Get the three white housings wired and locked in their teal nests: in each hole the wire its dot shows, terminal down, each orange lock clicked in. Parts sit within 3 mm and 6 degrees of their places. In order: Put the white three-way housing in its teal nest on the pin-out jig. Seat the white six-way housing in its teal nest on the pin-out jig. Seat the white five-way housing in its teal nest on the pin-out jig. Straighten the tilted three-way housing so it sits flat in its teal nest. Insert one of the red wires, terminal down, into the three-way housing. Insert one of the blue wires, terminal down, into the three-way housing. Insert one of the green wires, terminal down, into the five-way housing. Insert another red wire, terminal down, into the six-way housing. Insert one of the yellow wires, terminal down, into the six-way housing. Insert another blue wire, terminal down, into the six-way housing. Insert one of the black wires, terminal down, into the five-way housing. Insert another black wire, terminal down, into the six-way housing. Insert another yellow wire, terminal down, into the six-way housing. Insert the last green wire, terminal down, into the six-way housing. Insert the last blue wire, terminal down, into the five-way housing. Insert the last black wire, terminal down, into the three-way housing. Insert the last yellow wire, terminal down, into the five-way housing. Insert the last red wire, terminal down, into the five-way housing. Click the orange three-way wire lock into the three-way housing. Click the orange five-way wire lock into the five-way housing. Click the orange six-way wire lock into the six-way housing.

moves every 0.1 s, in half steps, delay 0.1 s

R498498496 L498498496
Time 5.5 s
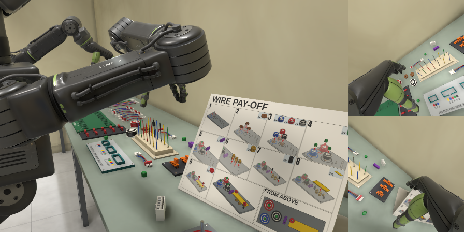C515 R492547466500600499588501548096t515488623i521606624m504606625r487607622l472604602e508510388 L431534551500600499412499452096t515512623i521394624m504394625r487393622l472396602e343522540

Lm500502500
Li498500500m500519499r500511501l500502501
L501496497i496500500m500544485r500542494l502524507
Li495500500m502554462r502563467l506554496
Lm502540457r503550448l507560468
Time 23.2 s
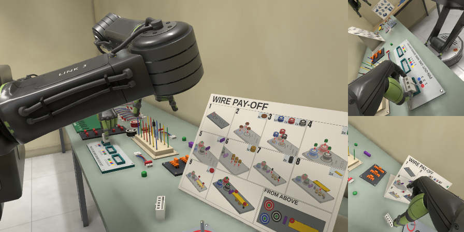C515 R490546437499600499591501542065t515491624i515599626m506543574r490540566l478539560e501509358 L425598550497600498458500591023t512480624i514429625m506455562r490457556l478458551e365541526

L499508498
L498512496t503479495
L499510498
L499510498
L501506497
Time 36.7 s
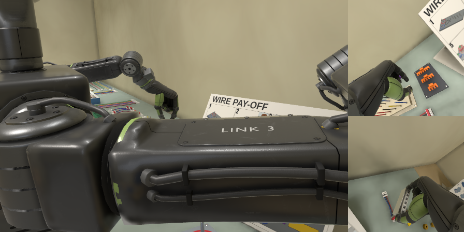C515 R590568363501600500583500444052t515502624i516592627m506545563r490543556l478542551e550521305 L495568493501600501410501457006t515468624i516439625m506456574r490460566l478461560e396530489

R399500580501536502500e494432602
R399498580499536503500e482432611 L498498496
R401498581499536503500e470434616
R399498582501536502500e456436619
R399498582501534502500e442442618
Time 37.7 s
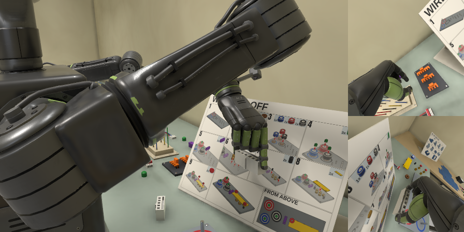C515 R540568406501600499542499409052t515502624i516592627m506545563r490543556l478542551e535505357 L495568493501600501410502457006t515468624i516439625m506456574r490460566l478461560e396530490

R484498509e495510515
R494498500t502524499i500487501
hold
hold
R501498497
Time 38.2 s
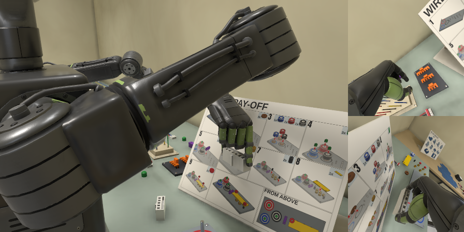C515 R536568408500600499542499409052t515502624i515592627m506545563r490543556l478542551e535506359 L495568493501600501410502457006t515468624i516439625m506456574r490460566l478461560e396529489

hold
R500498496
R500500496
hold
hold
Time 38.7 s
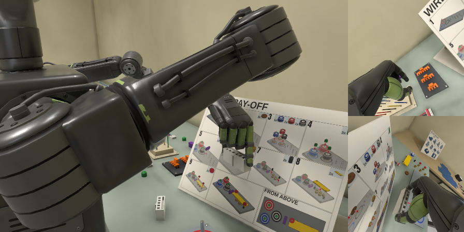C515 R537568408500600500542499409052t515502624i515592627m506545563r490543556l478542551e535506359 L495568493501600501410502457006t515468624i516439625m506456574r490460566l478461560e396529489

hold
B499501500
B497506500
B495512500
R496496500 B492518500
B489524500
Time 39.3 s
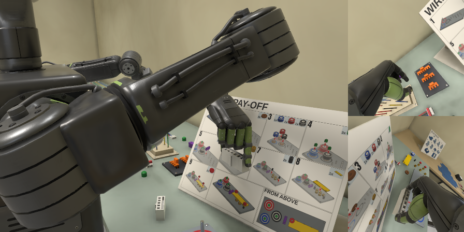C515 R534568410500600500542500409052t515502624i515592627m506545563r490543556l478542551e531506362 L492568495501600501410502457006t515468624i516439625m506456574r490460566l478461560e392529493

B486530500
B484535501
B482540501
B479545500
B478548500
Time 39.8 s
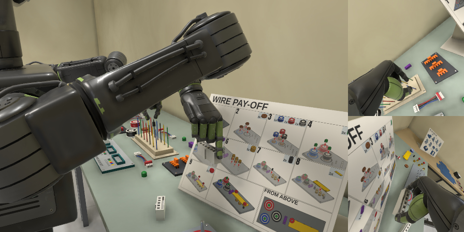C515 R518568424500600500542500409052t515502624i515592627m506545563r490543556l478542551e514506377 L476568509501600501410502457006t515468624i516439625m506456574r490460566l478461560e374529507

B477551501
B475554501
B474556500
B473559500
B473559501
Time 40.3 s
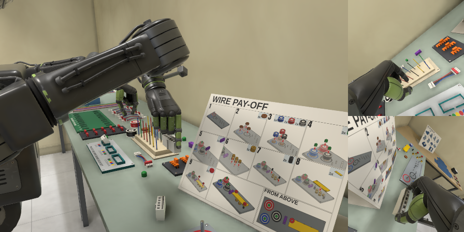C515 R493568445500600499542499409052t515502624i515592627m506545563r490543556l478542551e488506398 L451568530501600501410502457006t515468624i516439625m506456574r490460566l478461560e349529528

B473560501
B473559501
Rt500524499i500488501 B473558501
B474556501
B475554500
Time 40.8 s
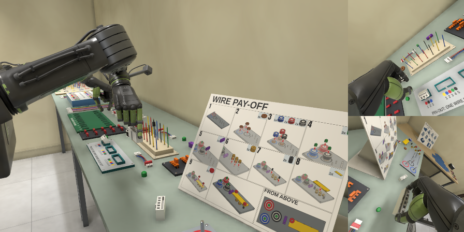C515 R465568469500600499543499410052t515502624i515592627m506545563r490543556l478542551e461506422 L422568554501600500410502457006t515468624i516439625m506456574r490460566l478461560e321529551

B477550500
B479547500
B480543501
B482539501
B484534500
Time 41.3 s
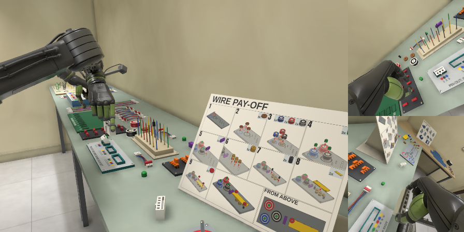C515 R443568488500600499543499410052t514502624i515592627m506545563r490543556l478542551e440506440 L400568572502600500410502457006t515468624i516439625m506456574r490460566l478461560e300530569

B487529500
B490523500
B492517500
B495511500
hold
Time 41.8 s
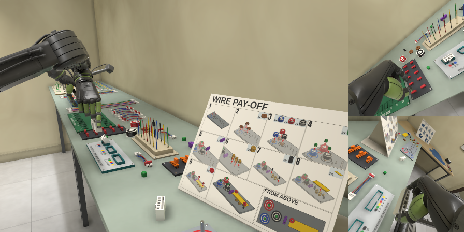C515 R431568497500600499543499410052t514502624i515592627m506545563r490543556l478542551e430506448 L388568582502600500410502457006t515468624i516439625m506456574r490460566l478461560e290530578

hold
hold
Rt502524499
hold
hold
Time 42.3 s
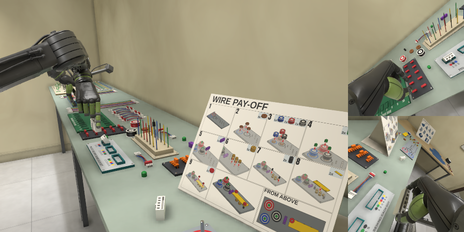C515 R432568497500600500543500410052t514502624i515592627m506545563r490543556l478542551e430506448 L389568582501600501410502457006t515468624i516439625m506456574r490460566l478461560e290529578

hold
hold
hold
R512516502e503520507
R525538509e506540510
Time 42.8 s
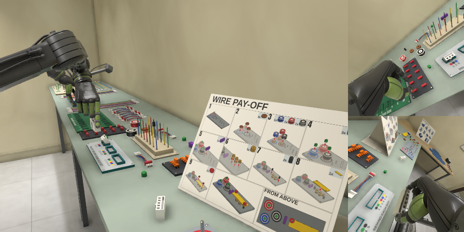C515 R432568498500600500543499410052t515502624i515592627m506545563r490543556l478542551e430508448 L388568582501600501410502457006t515468624i516439625m506456574r490460566l478461560e290529578

R540560514e508560514 L499498498
R550574516e507572517
R547576515e503578518
R542568513502502499500e499572513
R530554509e496560512
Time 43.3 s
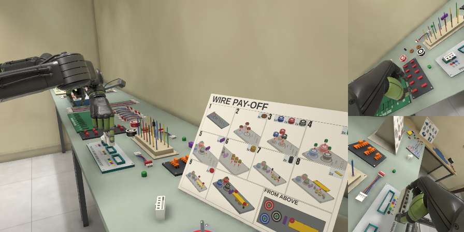C515 R443587502500600499542499409052t515502624i515592627m506545563r490543556l478542551e432526452 L388568582501600501410502457006t515468624i516439625m506456574r490460566l478461560e289529578

R517538504
R506530500
R499524498
R499512498
hold
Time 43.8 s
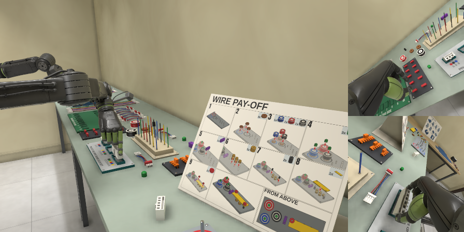C515 R447597503500600499542500409052t515502624i515592627m506545563r490543556l478542551e431533453 L388568582501600501410502457006t515468624i516439625m506456574r490460566l478461560e289529577

hold
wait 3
R497496497
hold
R499496498
hold
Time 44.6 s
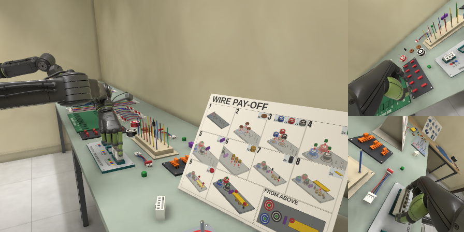C515 R447597503500600500542500409052t515502624i515592627m506545563r490543556l478542551e431532453 L388568582501600501410502457006t515468624i516439625m506456574r490460566l478461560e289529577

hold
R498500496497500499500
R500502496495502498500
R500504496
R498506496
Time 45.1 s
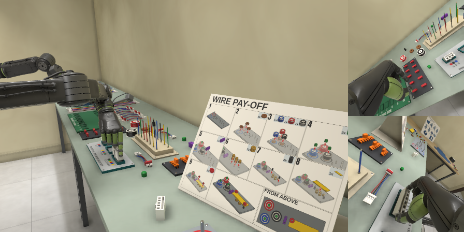C515 R447597503501600497541497409052t515502624i515592627m506545563r490543556l478542551e430533454 L388568582501600501410502457006t515468624i516439625m506456574r490460566l478461560e289529577

R498510496
R499512498e496520506
R499510498e497522503
R499506498e497518503
R498502496
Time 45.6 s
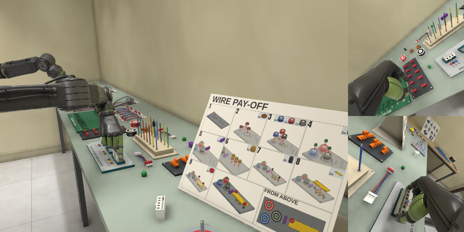C515 R447600503501600497541497409052t515502624i515592627m506545563r490543556l478542551e430537454 L388568582501600501410502457006t515468624i516439625m506456574r490460566l478461560e289529578

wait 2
Rt501525499i500489501
Rt501519500i500492501
R499496498t500506501i500497501
Rt500499500i500501500
Rt500497500i500503499
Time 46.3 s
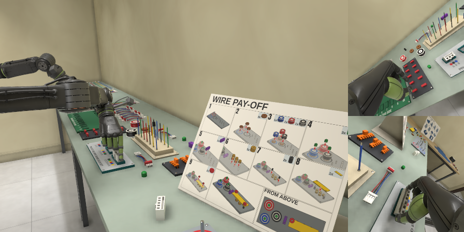C515 R447600503501600497541497409053t514500624i515592627m506545563r490543556l478542551e430537454 L388568582501600501410502457006t515468624i516439625m506456574r490460566l478461560e289529578

hold
hold
R499496498
R499488498i500504499
R497476499
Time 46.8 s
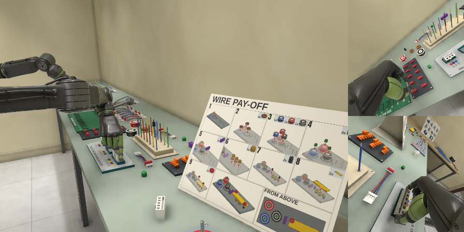C515 R447599503501600497541497409056t514498624i515592627m506545563r490543556l478542551e430537454 L388568582501600501410502457006t515468624i516439625m506456574r490460566l478461560e289529578

R498464496i500505499
R498458496t500495500m500499503r500499502l500499501e501464502
R498470496m500499506r501496504l501498505e501468502
R498488496i500502499r500499505l500499503
Ri500502499m500500506r500499503l501498505
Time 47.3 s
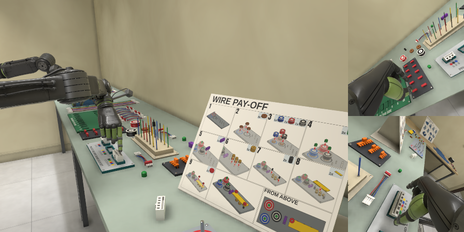C515 R447592503501600497541497409062t514493624i515597626m506544568r490540560l478541554e431531454 L388568582501600501410502457006t515468624i516439625m506456574r490460566l478461560e289529578

Rt501500500i500503499m500500505r500501504l500500503
R499496498t501506500i500501499m500499505r500499506l501499505
R498482496t501512500i500495499
R501468493t500511500m500500502e500472500
R510470477500498500500t500511500i500497498
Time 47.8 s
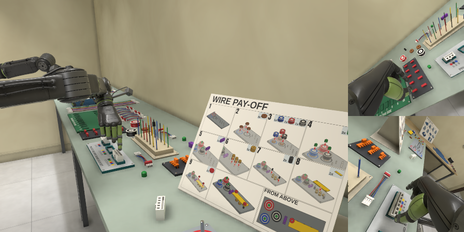C515 R447589503501600497541497409048t515503625i515590627m506543574r490540566l479539560e431528453 L388568582501600501410502457006t515468624i516439625m506456574r490460566l478461560e289529578

R519478458500494500500t500511500i500494499
R533486433502478499500t500511500i500490500e538458435
R544490413502460499500t500510500i500489500e539428411
R549494398500446500500t500507500i500489500e539436389
R549496393498440501500t500504499i500495499m500500499r500500499l500500499e535458374
